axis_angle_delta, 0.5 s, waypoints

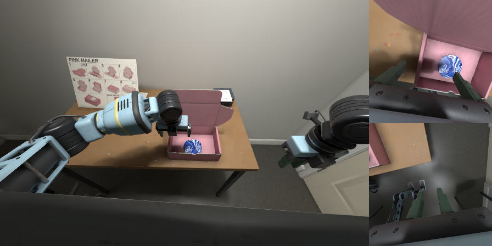R 339 -311 983, 0 0 -100, 5 -100 0, 30. L 486 67 903, 19 -1 -98, 3 -100 1, 110. Base. Camera 157 5 1372, 64 4 -76, 6 -100 0

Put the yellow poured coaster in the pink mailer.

right position: 0.0 0.0 0.0
left position: 0.3 12.0 -1.0; rotation: 0.28 0.87 0.42 1.3
base: 0.0 0.0 0.0
